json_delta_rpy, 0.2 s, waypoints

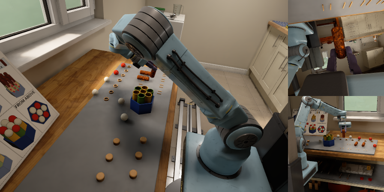R 386 -253 149, -79 -25 -56, 28 -96 3, 22. Base. Camera 291 450 495, 15 -80 -59, -97 -24 8

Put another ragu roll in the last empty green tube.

{"arm": {"position": {"x": 4.1, "y": 51.3, "z": 7.7}, "rotation": {"roll": -0.6, "pitch": 2.6, "yaw": 4.0}}, "base": {"forward": 0.0, "left": -0.2, "turn_left": 0.0}}
